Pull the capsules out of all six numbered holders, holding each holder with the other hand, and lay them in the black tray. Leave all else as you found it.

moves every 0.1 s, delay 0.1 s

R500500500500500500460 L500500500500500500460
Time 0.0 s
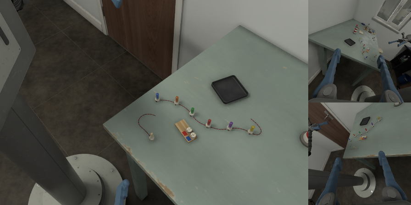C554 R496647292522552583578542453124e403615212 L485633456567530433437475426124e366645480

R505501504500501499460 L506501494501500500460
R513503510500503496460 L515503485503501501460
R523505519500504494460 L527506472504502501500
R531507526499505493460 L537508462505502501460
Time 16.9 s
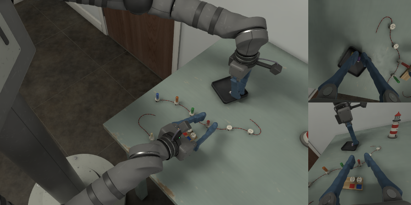C554 R541676360575529560563499422032e422671278 L572685391509599495431502427008e490611428

hold
R500500500500500500500
R500500500
hold
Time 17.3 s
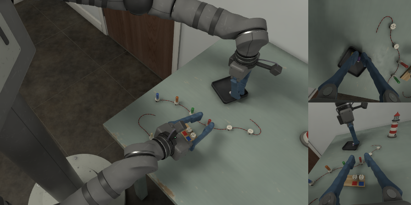C554 R539676360575529559562500421032e420672278 L572685391509600496431503427008e490611427

L500500500500500500516
hold
hold
hold
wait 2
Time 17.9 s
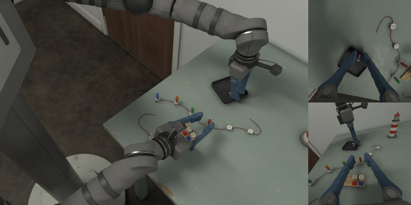C554 R539676360575529559562500422032e420672278 L572685391509600496431503427024e490611427

L500496498497500497500
L498487496492501493500
L491478493486502489500e482520558
L482471489483502487500
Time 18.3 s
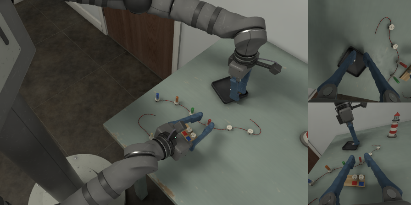C554 R539676360575529559562500422032e420672278 L572684391512599493431503428024e489612432

L474470485482502486500
L468472481482502486500
L464476479482502486500
L462480477482502486500
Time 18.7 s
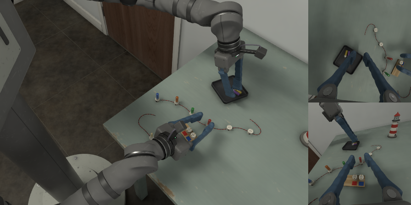C554 R539676360575529559562500422032e420672278 L565674386527593474430500429024e480621453

L461483475482502486500
L461486474482503486500
L463489473482503487500
L466492473481503487500
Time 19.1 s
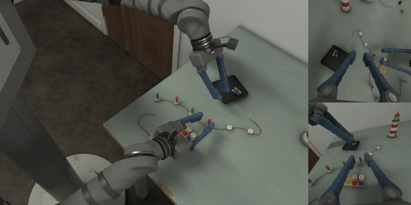C554 R539676360575529560562500422032e420672278 L552668378540580456428498431024e468631466

L474496474483502488500
L484501478486502489500
L493502484490501492500
hold
